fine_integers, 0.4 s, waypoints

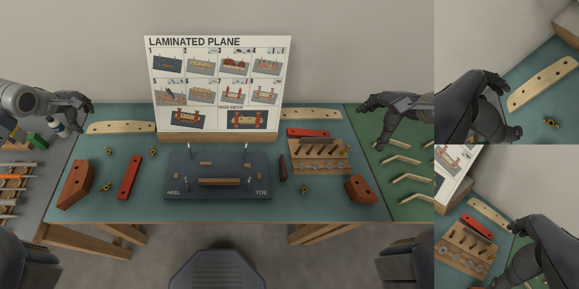R 428 -383 242, 0 0 -100, 100 0 0, 96, tips 15 -12 123, 21 106 124, 4 106 125, -13 107 122, -28 104 102. L 517 410 158, 0 7 -100, -100 -2 0, 64, tips 15 -9 125, 24 -87 125, 6 -89 125, -10 -40 65, -21 -39 59. Base. Head 0 57. Camera 103 0 667, 54 0 -84, 0 -100 0
42761,-38312,24244,22261,22151,-39,9600,1494,-1203,12306,2112,10565,12424,394,10634,12532,-1255,10669,12162,-2814,10437,10222,51740,40975,15760,-22055,21710,793,6426,1519,-861,12473,2379,-8684,12543,583,-8891,12532,-972,-4030,6530,-2102,-3897,5892,0,0,0,17,9993

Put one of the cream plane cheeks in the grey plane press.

42756,-38326,24235,22266,22153,-38,9600,1492,-1200,12307,2113,10562,12425,393,10631,12533,-1256,10666,12164,-2815,10434,10224,60063,44443,4622,-21898,21103,1436,6982,1513,-408,12447,2375,-8876,12534,585,-8924,12531,-978,-4048,6643,-2131,-3900,5961,2,-2,0,15,9988
